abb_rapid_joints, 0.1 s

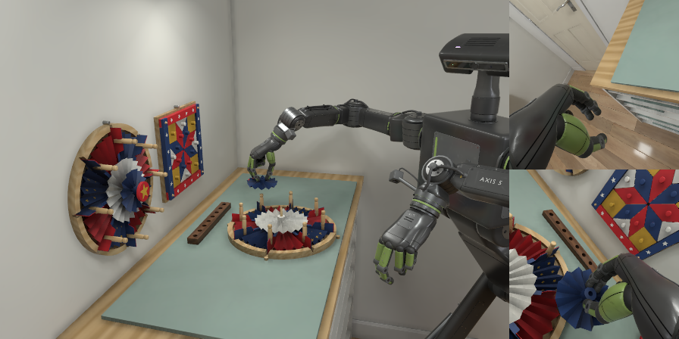R joints 83 86 -78 106 67 -65 40, 472 -466 997, 1 -1 -100, 97 -26 1, 16, tips 15 31 124, 24 62 125, 7 62 125, -10 41 60, -22 40 54. L joints 108 59 -103 135 61 -86 91, 419 220 1007, 1 1 -100, -97 -25 -1, 30, tips 15 -24 124, 24 -69 126, 6 -69 125, -10 -40 66, -22 -39 59. Torso joints 410. Base. Camera 926 898 1511, -28 -90 -32, -95 31 -3
T_ROB_R: MoveAbsJ [83.1,85.6,-78.1,106.0,67.5,-64.8,39.6], vmax, fine, tool0;
T_ROB_R: g_MoveTo 16.2;
T_ROB_R: Set_thumb [15.2,31.1,124.3];
T_ROB_R: Set_index [24.0,62.1,125.3];
T_ROB_R: Set_middle [6.6,62.5,124.7];
T_ROB_R: Set_ring [-9.6,40.8,60.4];
T_ROB_R: Set_little [-21.7,40.4,54.1];
T_ROB_L: MoveAbsJ [108.2,59.5,-102.7,134.5,61.0,-85.8,91.2], vmax, fine, tool0;
T_ROB_L: g_MoveTo 29.9;
T_ROB_L: Set_thumb [14.9,-24.5,124.2];
T_ROB_L: Set_index [23.7,-69.5,125.5];
T_ROB_L: Set_middle [6.1,-69.3,125.2];
T_ROB_L: Set_ring [-9.9,-40.4,65.7];
T_ROB_L: Set_little [-21.6,-39.2,59.4];
Set_torso [410.1];
Set_base [0.0,0.0,0.0];

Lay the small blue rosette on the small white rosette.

T_ROB_R: MoveAbsJ [93.1,82.0,-86.7,113.3,64.9,-70.2,49.9], vmax, fine, tool0;
T_ROB_R: g_MoveTo 1.2;
T_ROB_R: Set_thumb [16.0,36.8,122.9];
T_ROB_R: Set_index [23.4,58.8,124.6];
T_ROB_R: Set_middle [6.5,60.8,124.0];
T_ROB_R: Set_ring [-9.7,40.9,60.4];
T_ROB_R: Set_little [-21.5,40.5,53.9];
T_ROB_L: MoveAbsJ [109.4,59.5,-103.1,134.5,61.8,-85.8,91.0], vmax, fine, tool0;
T_ROB_L: g_MoveTo 30.3;
T_ROB_L: Set_thumb [14.7,-24.6,124.2];
T_ROB_L: Set_middle [6.1,-69.2,125.2];
T_ROB_L: Set_ring [-9.9,-40.4,64.9];
T_ROB_L: Set_little [-20.9,-39.3,58.9];
Set_torso [406.1];
